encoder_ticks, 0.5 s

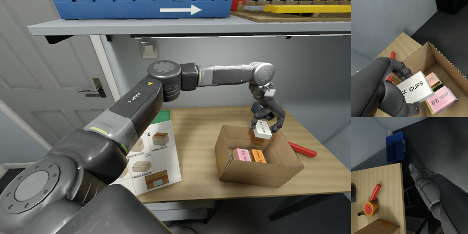R joints 31 61 14 76 79 -94 80, 480 -528 322, 42 82 -38, 42 -55 -72, 30, tips 55 104 74, 27 144 97, 4 153 102, -18 145 97, -40 122 85. L joints 96 16 -94 63 113 -62 -21, 551 -15 263, -15 3 -99, -40 91 9, 45, tips 15 -16 124, 23 -76 125, 6 -76 125, -11 -43 56, -22 -42 51. Torso joints 372. Base. Head 37 42. Camera 61 47 651, 59 44 -68, 60 -80 0
2404,2739,2203,2908,2944,981,2954,30,55,104,74,27,144,97,4,153,102,-18,145,97,-40,122,85,3138,2226,973,2768,3338,1346,1814,45,15,-16,124,23,-76,125,6,-76,125,-11,-43,56,-22,-42,51,372,0,0,2048,2465,2530

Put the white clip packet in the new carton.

2398,2737,2206,2912,2943,984,2954,29,56,104,74,27,144,97,4,153,102,-17,144,98,-40,122,86,3049,2090,947,2640,3276,1436,1858,30,15,-33,121,23,-68,124,6,-68,123,-11,-43,56,-21,-41,51,376,0,0,2048,2464,2530
